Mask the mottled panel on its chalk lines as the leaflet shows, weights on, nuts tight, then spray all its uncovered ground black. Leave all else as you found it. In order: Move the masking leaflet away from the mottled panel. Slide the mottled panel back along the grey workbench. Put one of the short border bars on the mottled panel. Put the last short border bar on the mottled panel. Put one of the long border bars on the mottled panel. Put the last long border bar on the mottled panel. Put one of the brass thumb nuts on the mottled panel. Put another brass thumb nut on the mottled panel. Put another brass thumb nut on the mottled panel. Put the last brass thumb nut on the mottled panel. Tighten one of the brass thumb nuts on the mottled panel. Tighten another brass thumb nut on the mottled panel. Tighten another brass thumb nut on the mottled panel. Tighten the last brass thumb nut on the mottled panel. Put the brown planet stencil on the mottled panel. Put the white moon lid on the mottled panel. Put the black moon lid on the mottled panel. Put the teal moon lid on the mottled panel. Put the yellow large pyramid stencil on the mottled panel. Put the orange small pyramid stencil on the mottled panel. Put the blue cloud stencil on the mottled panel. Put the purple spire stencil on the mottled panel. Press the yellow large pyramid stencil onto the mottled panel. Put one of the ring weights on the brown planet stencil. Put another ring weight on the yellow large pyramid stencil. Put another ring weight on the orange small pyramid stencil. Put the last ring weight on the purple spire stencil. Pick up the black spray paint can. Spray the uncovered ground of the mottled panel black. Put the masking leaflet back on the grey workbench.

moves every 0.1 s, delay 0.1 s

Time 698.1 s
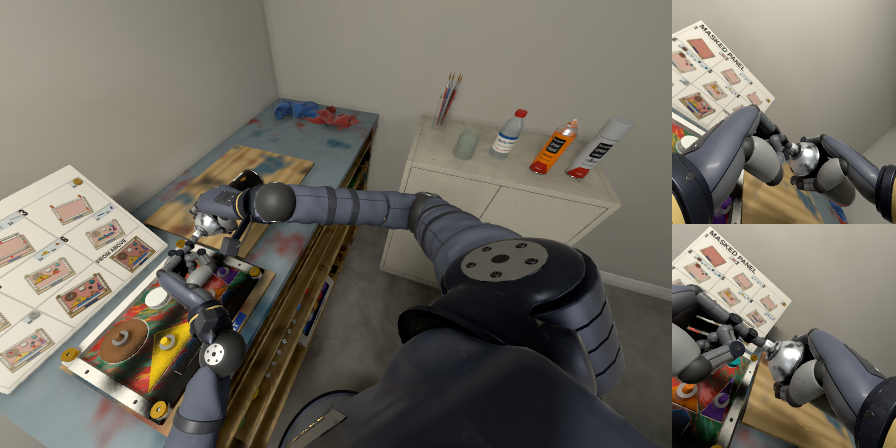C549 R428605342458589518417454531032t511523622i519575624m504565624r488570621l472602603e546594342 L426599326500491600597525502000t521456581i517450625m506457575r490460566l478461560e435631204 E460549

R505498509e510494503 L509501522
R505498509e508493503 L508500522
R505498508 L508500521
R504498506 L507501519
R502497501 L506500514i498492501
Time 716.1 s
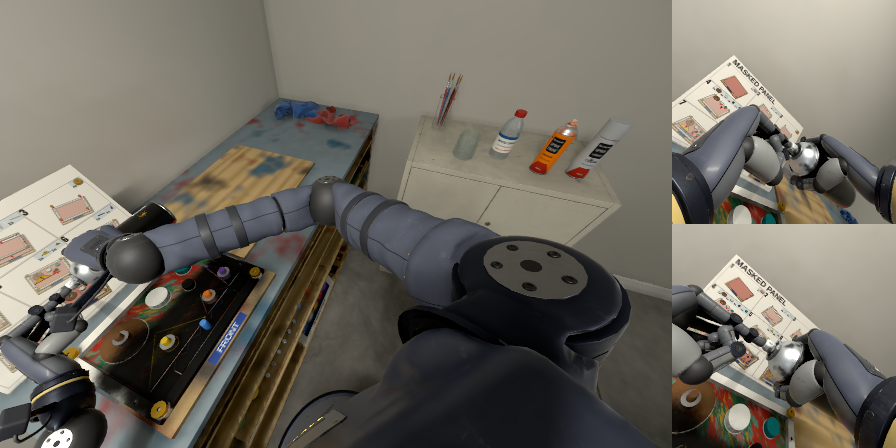C549 R383605314458589519417454531032t512524622i519575624m504565624r488570621l472602603e495580336 L381599297500491600597525503000t521456581i517449625m506457575r490460566l478461560e410617172 E460549

R506497507 L510500522
R506498507e509503504 L510501522
R506498507e508503503 L510501522i499497500
R506497507e508500504 L510500523i500498500
R506497507e509496506 L510500523
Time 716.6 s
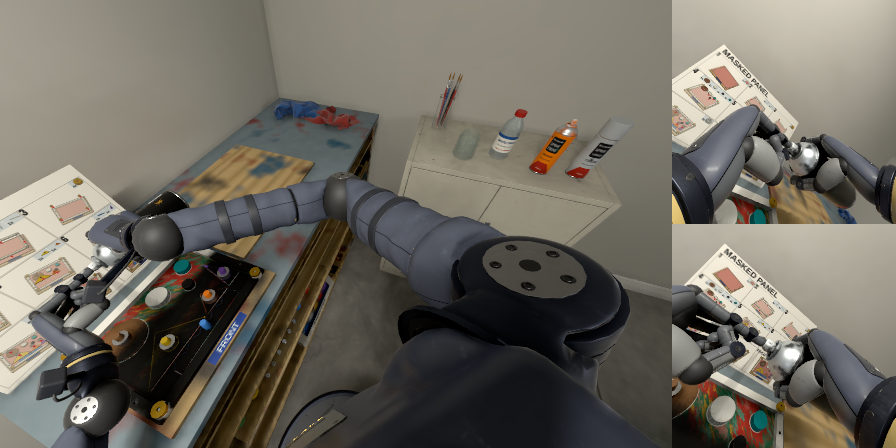C549 R387605323458589518417454531032t512524622i519575624m504565624r488570621l472602603e502580340 L385599307500491600597525503000t521456581i517449626m506457575r490460566l478461560e411621182 E460549

R505497507e508495506 L510500523i500498500
R505497508e508496505 L510501523
R505497508e508496505 L510500522i499497500
R505497507e507495505 L510501522
R505497507e507496504 L510501523i499496500
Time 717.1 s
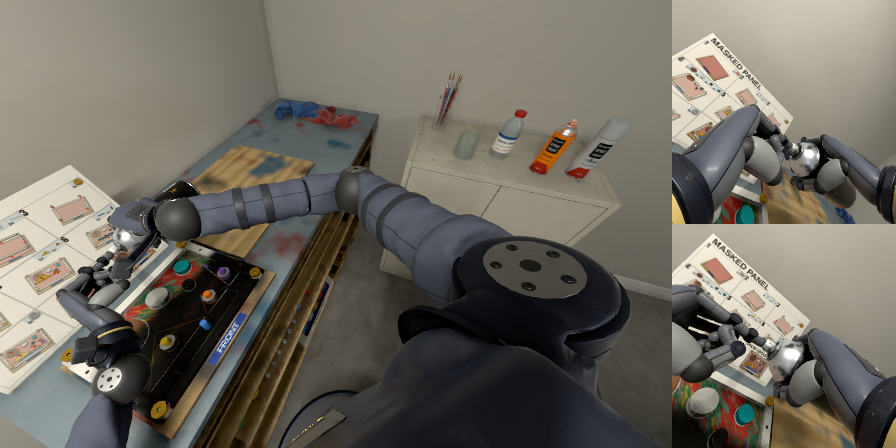C549 R391605332458589518417454531032t512524622i519575624m504565624r488570621l472602603e508579343 L388599316500491600597525503000t521456581i517451625m506457575r490460566l478461560e413623191 E460549

R505497508e507496504 L510501523
R505497508e507496504 L511500522i499495501
R505498507e507496504 L511501522i499495501
R505497507e507495504 L510500523
R505497508e507495504 L510500523i499495501
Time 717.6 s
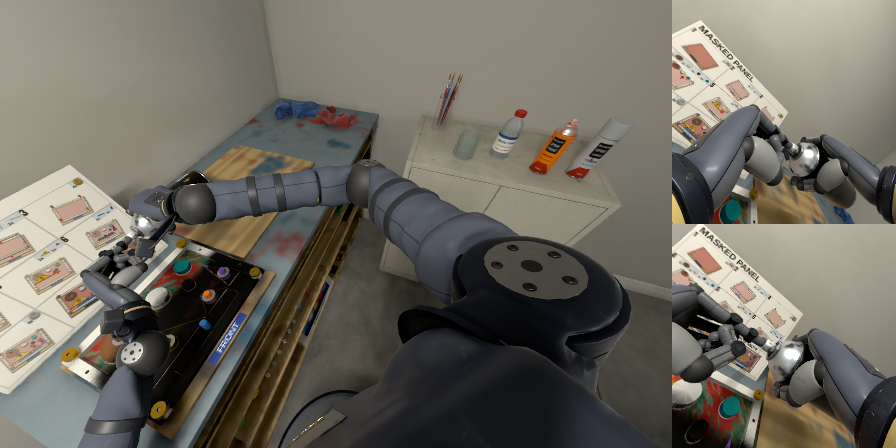C549 R394605342458589518417454531032t512524622i519575624m504565624r488570621l472602603e514577346 L392599325500491600597525503000t521456581i517450625m506457575r490460566l478461560e415625201 E460549

R504497508e506496503 L510500523
R505497508e506495503 L510500522i499494501
R505497507e507495503 L510500522i499494501
R505497507e506495503 L510500523i499494501
R504497507e506495503 L510501522
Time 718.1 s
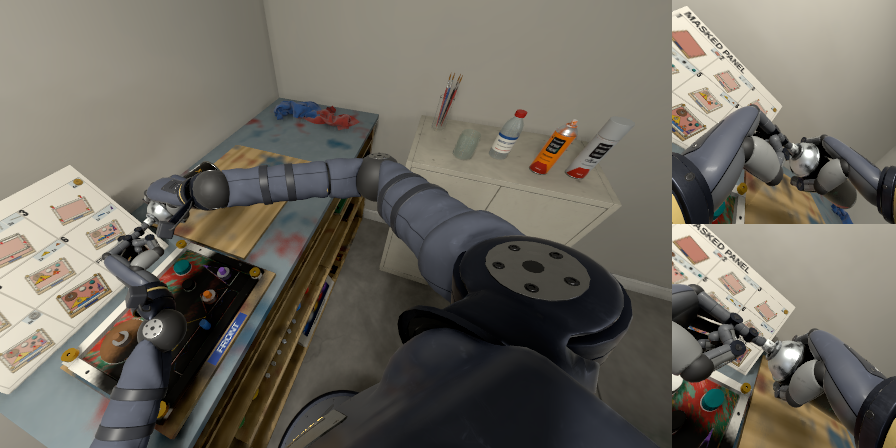C549 R398605351458589519417454531032t512524622i519575624m504565624r488570621l472602603e519575348 L396599335500491600597525502000t521456581i517450625m506457575r490460566l478461560e418625210 E460549

R504497508e507495503 L510500522
R504497508e506494503 L510500523i499494501
R505497507 L510500523
R505497507 L510500522i499493501
R503497505 L509500520
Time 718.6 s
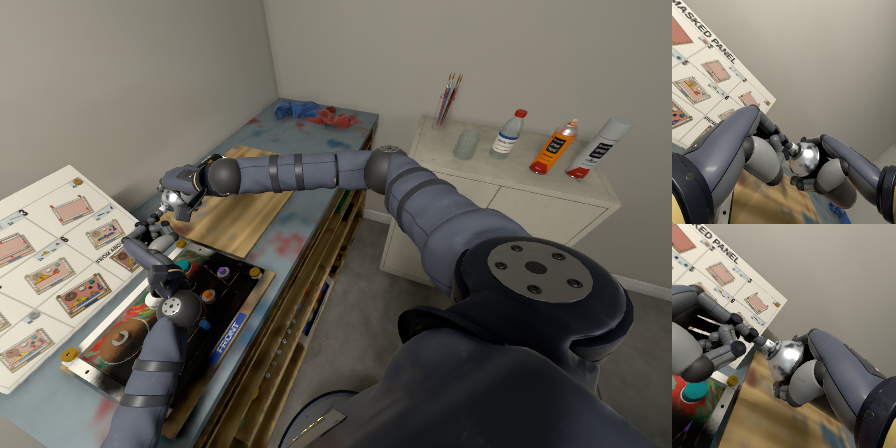C549 R402605360458589519417454531032t512524622i519575624m504565624r488570621l472602603e523572350 L399599344500491600597525502000t521456581i517450625m506457575r490460566l478461560e421624220 E460549

R502497503 L508500517
L506500512
R498497493
L502500505
hold
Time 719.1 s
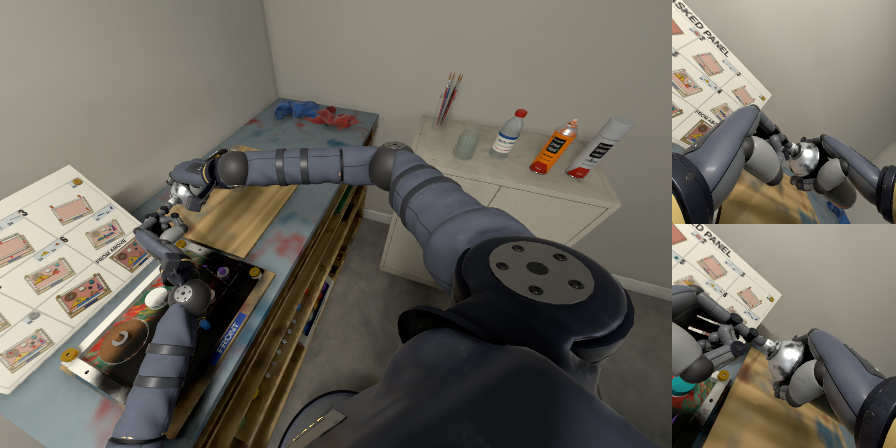C549 R404605366458589518417454531032t512524622i519575624m504565624r488570621l472602603e525571350 L401599349500491600597525502000t521456581i517449625m506457575r490460566l478461560e423623224 E460549

R497497490
hold
R489497493 L495500509
R479497497 L484500513
R478497493 L483500509
